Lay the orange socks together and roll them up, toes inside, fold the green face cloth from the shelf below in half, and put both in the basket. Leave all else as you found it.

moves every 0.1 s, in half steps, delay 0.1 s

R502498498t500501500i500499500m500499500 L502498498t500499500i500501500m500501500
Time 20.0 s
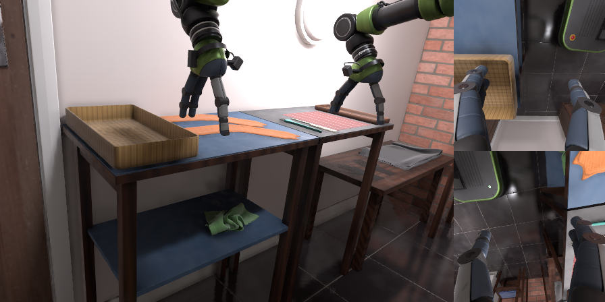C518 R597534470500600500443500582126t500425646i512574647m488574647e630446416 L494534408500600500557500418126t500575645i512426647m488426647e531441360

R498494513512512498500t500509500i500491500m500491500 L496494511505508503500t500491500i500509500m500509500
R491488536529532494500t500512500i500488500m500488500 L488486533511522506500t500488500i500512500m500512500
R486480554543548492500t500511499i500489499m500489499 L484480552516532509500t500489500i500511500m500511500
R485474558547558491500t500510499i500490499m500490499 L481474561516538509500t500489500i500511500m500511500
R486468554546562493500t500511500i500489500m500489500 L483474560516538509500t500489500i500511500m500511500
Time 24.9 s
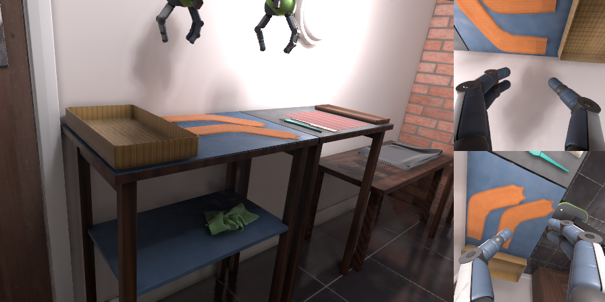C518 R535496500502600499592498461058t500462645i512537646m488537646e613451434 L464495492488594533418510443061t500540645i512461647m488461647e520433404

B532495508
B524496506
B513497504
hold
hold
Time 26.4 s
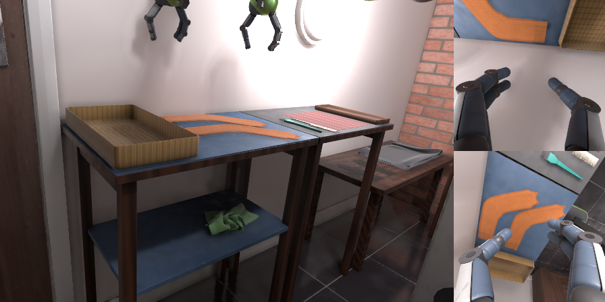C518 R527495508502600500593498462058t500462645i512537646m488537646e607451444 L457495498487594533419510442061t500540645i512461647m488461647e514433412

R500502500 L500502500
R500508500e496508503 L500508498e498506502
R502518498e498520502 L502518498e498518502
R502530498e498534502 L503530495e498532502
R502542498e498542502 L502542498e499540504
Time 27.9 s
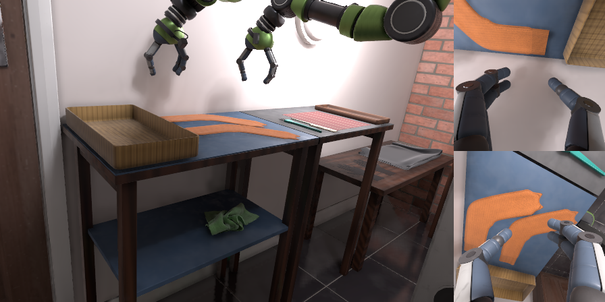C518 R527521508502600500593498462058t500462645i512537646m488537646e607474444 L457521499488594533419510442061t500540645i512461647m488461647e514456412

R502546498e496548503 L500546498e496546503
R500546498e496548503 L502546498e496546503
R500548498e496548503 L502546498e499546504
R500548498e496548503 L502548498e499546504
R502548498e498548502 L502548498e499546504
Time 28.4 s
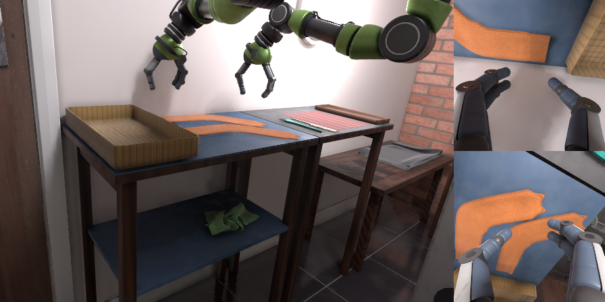C518 R527532508502600500593498462058t500462645i512537646m488537646e607485444 L457532499488594533419510442061t500540645i512461647m488461647e514467412

R502546498e498548502 L502546498e499546504
R502542498e496548503 L502542498e498546502
R502536498e496548503 L502534498e498546502
R502524500e496536503 L500524498e498536502
hold
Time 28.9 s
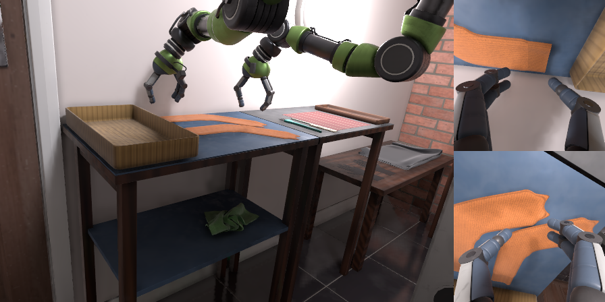C518 R527542508502600500593498462058t500462645i512537646m488537646e607496444 L457542499488594533419510442061t500540645i512461647m488461647e514478412

hold
hold
hold
R502506500t500501500i500499500m500499500 L502504498t500499500i500501500m500501500
R509528506500496500500t500505500i500495500m500495500 L502528502500498500500t500495500i500505500m500505500
R517552513500492500500 L503552504
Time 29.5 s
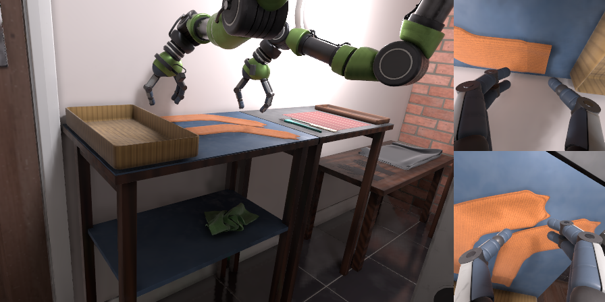C518 R527543508502600500593498462057t500462645i512537646m488537646e607499444 L457543498487594533419510442061t500540645i512461647m488461647e514480412

R521564516500492500500t500505500i500495500m500495500 L505562503500496500500t500495500i500505500m500505500
R519558515500492500500t500504500i500495500m500495500 L504556501t500495500i500505500m500505500
R514540510t500504500i500495500m500495500 L502538502t500495500i500505500m500505500
R509524506500496500500t500504500i500495500m500495500 L502524500t500495500i500505500m500505500
Rt500504500i500495500m500495500 L502510498502500500500t500495500i500505500m500505500
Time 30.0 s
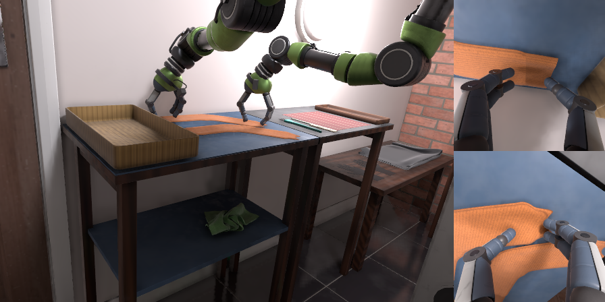C518 R531555511502600499595498468042t500470645i512529646m488529646e608499444 L457555500487594532421510440045t500532645i512469647m488469647e513477416

Rt500504500i500495500m500495500 L503508495502500498500t500495500i500505500m500505500
R502506500t500504500i500496500m500496500 L502508498503500495500t500495500i500505500m500505500
Rt500504500i500496500m500496500 L502508498503500493500t500495500i500505500m500505500
Ri500496500m500496500 L502508498505500493500t500496500i500505500m500505500
Rt500504500i500496500m500496500 L501508496504500491500t500496500i500505500m500505500
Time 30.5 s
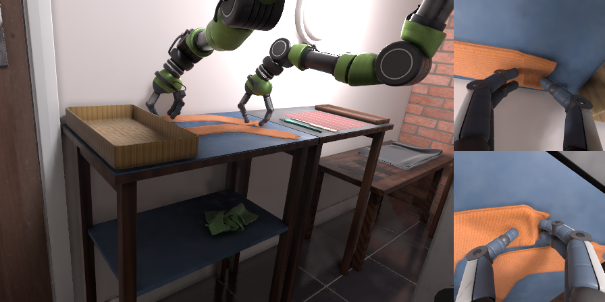C518 R531555512501600500595499469033t500474645i512523646m488523646e608499445 L457555500487593534421511440033t500526645i512476647m488476647e513477416

Ri500496500m500496500 L503508495506500491500t500496501i500505500m500505500
Rt500504500i500496500m500496500 L504506497508500488500i500505500m500505500
Ri500496500m500496500 Lt500497501i500505500m500505500
Rt500503500i500496500m500496500 L504508497t500496501i500505500m500505500
Rt500503501i500496500m500496500 Lt500496501i500505500m500505500
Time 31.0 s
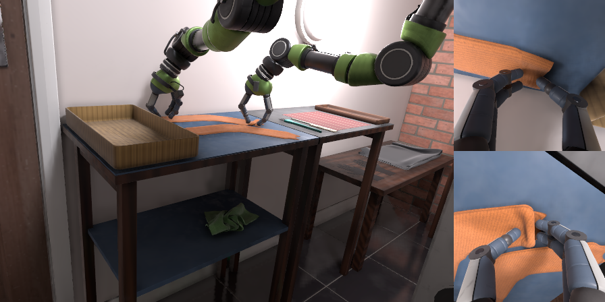C518 R531556512501600500595499468023t500478645i512518646m488518646e608499445 L456555500493592538422518440019t500519645i512483647m488483647e512478414

Rt500503501i500496500m500496500 Lt500496501i500505500m500505500
Rt500503500i500496500m500496500 Lt500496501i500505500m500505500
Rt500504500i500496500m500496500 Lt500496501i500505500m500505500
Rt500504500i500496500m500496500 Lt500496501i500506500m500505500
Ri500496500m500496500 Lt500496501i500506500m500505500
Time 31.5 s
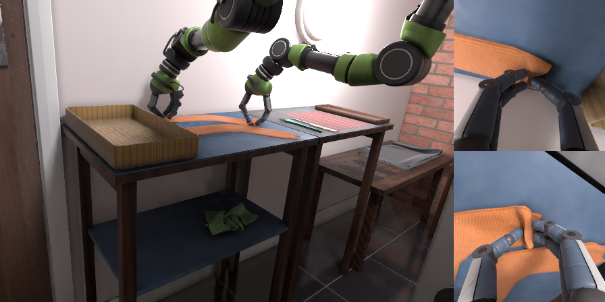C518 R531555512501600500595499468014t500481645i512512646m488512646e608499445 L457555500493592538422519440004t500511645i512489647m488490647e512478414

Rt500504500i500495500m500496500 Lt500495500i500507499m500505500
Ri500495500m500496500 Lt500495500i500501499m500506500
Rt500504500i500495500m500495500 Lt500494500m500506500
Rt500503501i500495500m500495500 Lt500493497i500508497m500505497
Rt500503501i500495500m500495500 Lt500486493i500515495m500511494
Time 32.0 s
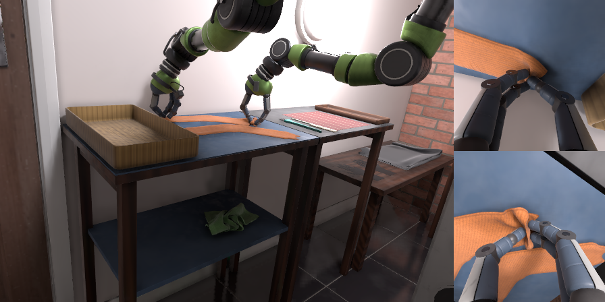C518 R531555512501600500595499468003t500486645i512506647m488507646e608499445 L457555500494592539422520441000t500505646i512490647m488496648e511478414

Rt500504500i500495500m500495500 Lt500480487i500522491m500517490
Rt500502499i500498499m500498499 Lt500480487
Rt500511496i500492496m500491496 Lt500480488
Rt500518491i500486492m500485492
Rt500522489i500483491m500483491
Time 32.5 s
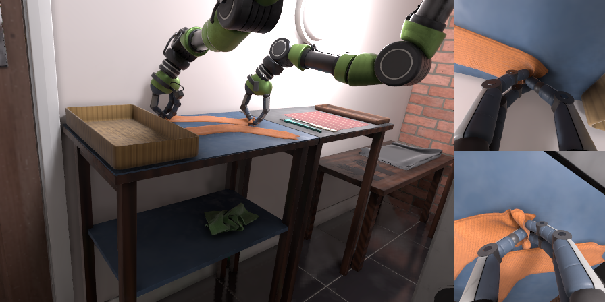C518 R531555512501600499595499468000t500489645i512502647m488504647e608499445 L457555500494592539422520441000t500503645i512492647m488499646e511478414

hold
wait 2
R505476493 L504476491495500505500
R506448491 L506448489492500510500
R506422489 L508422490492500512500
R508418488 L510418490492500512500
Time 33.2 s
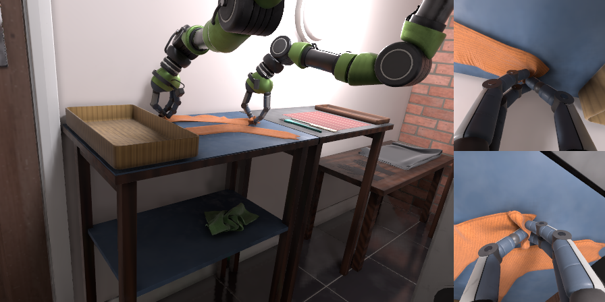C518 R532552511502600499595498468000t500489645i512501646m488503646e608499444 L457552499492593536422517440000t500503645i512492647m488499646e513480413

R506442491 L509442492
L505472495497500505500
L502494498
hold
hold
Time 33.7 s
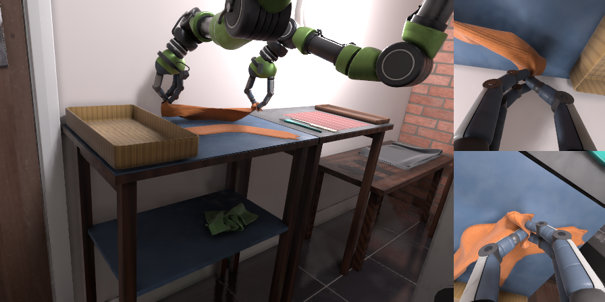C518 R533541510502600499595498468000t500490645i512501646m488503646e609499444 L458541498486593533421510440000t500503645i512492647m488499646e515482411

R502498498
hold
hold
hold
hold
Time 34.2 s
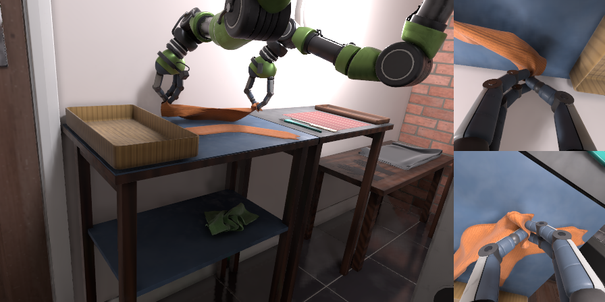C518 R533541510502600499595498468000t500490645i512501646m488503646e609499444 L458541498486593533421510440000t500503645i512492647m488499646e515481411

R513464483 L515462481
R526434464 L529432462500498500500
R544436443500498500500 L551436437
R555466428500498500500 L562466423500496500500
R557504426500496500500 L566506418500496500500
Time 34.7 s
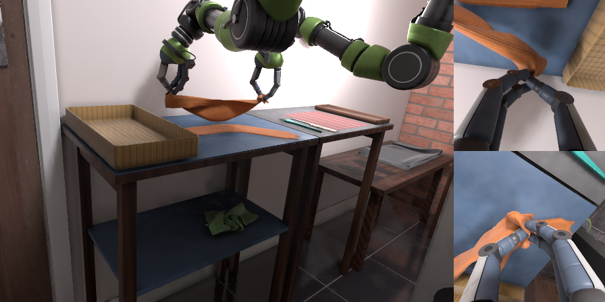C518 R538532503502600499595498469000t500490645i512501646m488503646e612500441 L464532491486593533421510439000t500503645i512492647m488499646e519486406

R551530429 L560530423500496500500
R545548438 L554550432498496498500
R539556448 L546556442
R534558457500498500500 L538558452500496500500
R527556462 L533556459
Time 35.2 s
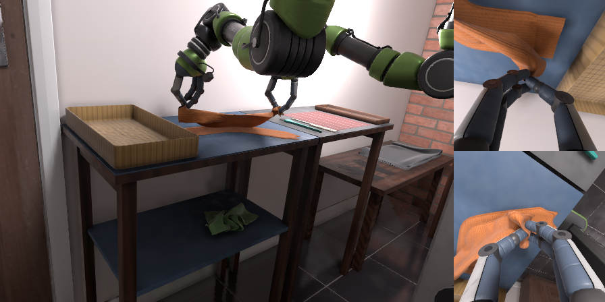C518 R548541489502600500596498470000t500490645i512501646m488503646e625502428 L476540475485594532423510436000t500503645i512492647m488499646e528496389

R523554469 L526554468500498500500
R518552476 L519552474
R513548485 L513548483
R508540490 L508540488
R505526493 L505526493
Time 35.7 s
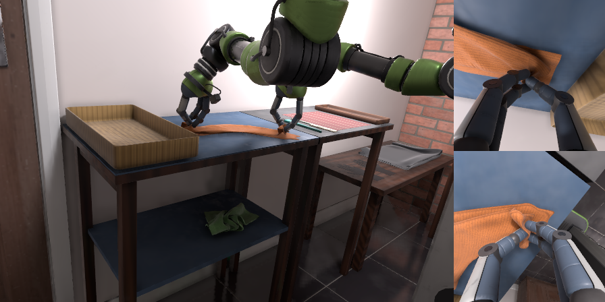C518 R552552484502600500596498471000t500490645i512501646m488503646e632501421 L481552469485594532424510436000t500503645i512492647m488499646e531499381

hold
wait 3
R500500500
hold
hold
hold
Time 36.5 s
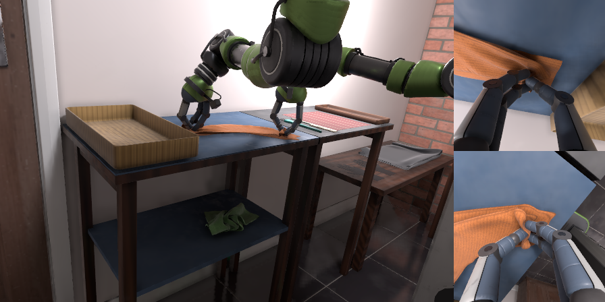C518 R553555483502600500596498471000t500490645i512501646m488503646e633501421 L481554469485593532424510436000t500503645i512492647m488499646e532499381

R506496497t500520490i500484492 L499498494t500481489
R511492496t500512493i500493495m500492495 L492494491t500488492i500514493m500508495
R525490491t500493499i500514500m500513500 L482490481t500504498i500499497m500493499
R533484490t500475501i500532501m500531501 L475484476t500518501i500487499m500481501
R525466491t500471502i500536501m500534501 L479464478500498500500t500521502i500484500m500480502
R506450497t500476501i500525500m500524500 L493442485500496502500t500518502i500485501
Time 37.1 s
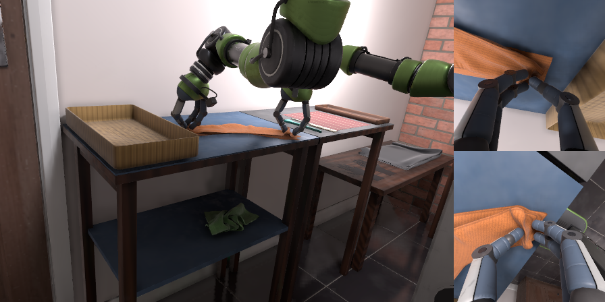C518 R557552482502600500596498471039t500470646i512526647m488527647e636501417 L478551466485594532424510435015t500517645i512483646m488485646e531499379

R465450509t500490500 L512432489500486502500t500508500i500493500m500492500
R428464520t500498500 L531432492500478502500t500502500i500498500
R401478527i500501500m500501500 L543438492502470502500
R398486530 L545444491503470504500
R428490520 L533462492
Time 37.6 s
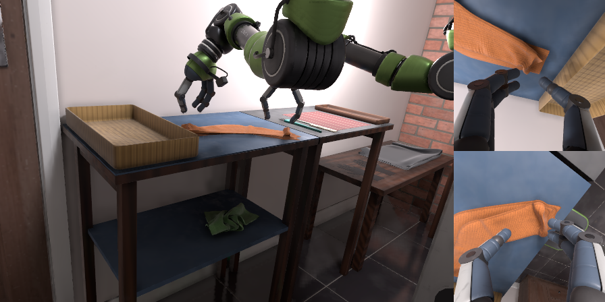C518 R545545486502600500596498471059t500461646i512538646m488538646e628502425 L483538464479593530434509425030t500524645i512477646m488477646e532499379

L517480495500490502500
hold
hold
R502500498
hold
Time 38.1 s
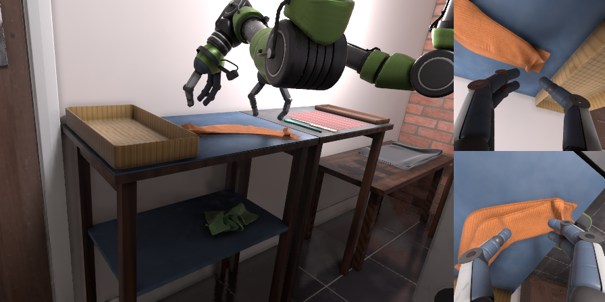C518 R538544487502600500596498471059t500461646i512538646m488538647e622502430 L486534463476593529439509421030t500524645i512477646m488477646e533499379

hold
R500500500 L500500500
R500500500 L500500500
L500500500
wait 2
R499524496t500505500i500495500m500495500 L507494495509490496500
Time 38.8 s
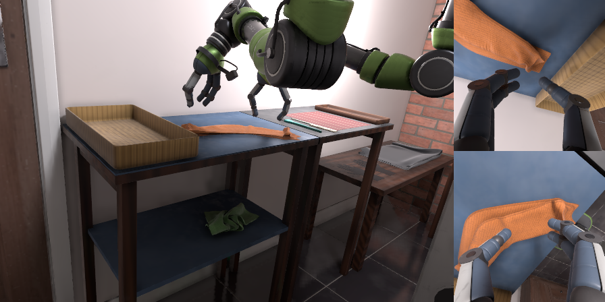C518 R538544488502600500596498471059t500461646i512538646m488538647e621502430 L486535463476593529439509421030t500524645i512477646m488477646e533499380

R499548494 L515490491521478492500
R500560492t500505500i500495500m500495500 L520490488529472490500
R501552494t500505500i500495500m500495500 L520490488533470492500
R499534496t500505500i500495500m500495500 L516490489529474492500
R500518498t500505500i500495500m500495500 L515492491523480493500
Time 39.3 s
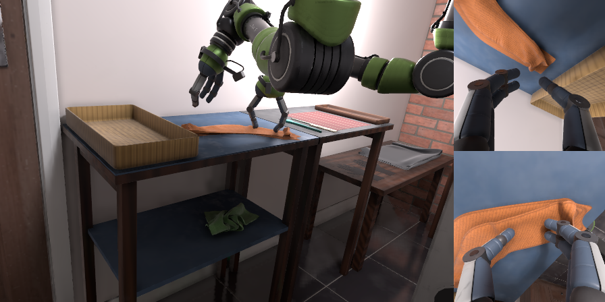C518 R538554487502600499596498471046t500468646i512531647m488531647e622502430 L489533462475588541454527415030t500524645i512477646m488477646e534500375

R500508498t500505500i500495500m500495500 L511492494517484493500
R502508498t500505500i500495500m500495500 L511494494515484493500
Rt500505500i500495500m500495500 L511494494515484493500
Rt500505500i500495500m500495500 L511496494515482493500
Rt500505500i500495500m500495500 L511494494515482493500
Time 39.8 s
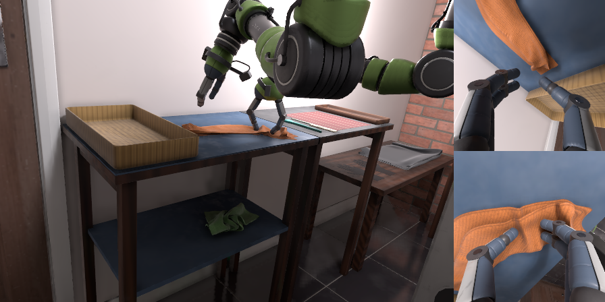C518 R537555487501600500596499471035t500473646i512525647m488525647e622502430 L491531461473583549468540414030t500524645i512477646m488477646e536501369

Rt500505500i500495500m500495500 L511494496515482493500
Rt500505500i500495500m500495500 L511494494515482493500
Rt500505500i500495500m500495500 L511494494515482493500
Rt500505500i500495500m500495500 L511494494515482493500
Rt500505500i500495500m500495500 L511492496515482491500
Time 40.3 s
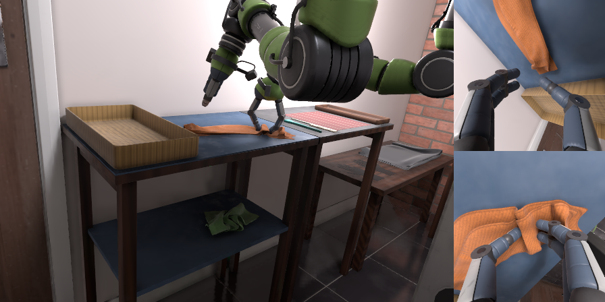C518 R537555487501600500596499471022t500479645i512518646m488519646e622502430 L493530460470578554483552416030t500524645i512477646m488477646e537502365

Rt500505500i500496500m500495500 L511494496513482491500
Rt500504500i500496500m500495500 L511494494513482491500
Rt500504500i500496500m500495500 L511494494513482491500
Rt500504500i500496500m500495500 L511492496513480491500
Rt500504500i500496500m500495500 L515492493514474487500
